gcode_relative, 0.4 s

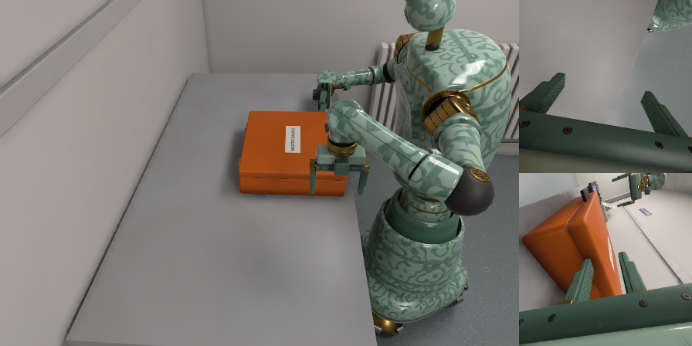R 401 -185 98, 14 99 -1, 6 0 100, 37. L 390 376 181, 0 0 -100, -100 -2 0, 109. Base. Camera 501 1170 861, 8 -78 -62, -100 -8 -2

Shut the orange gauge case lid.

T1 G91 G1 X0.6 Y-19.0 Z6.5 A0.0 B0.0 C0.0 S51.1
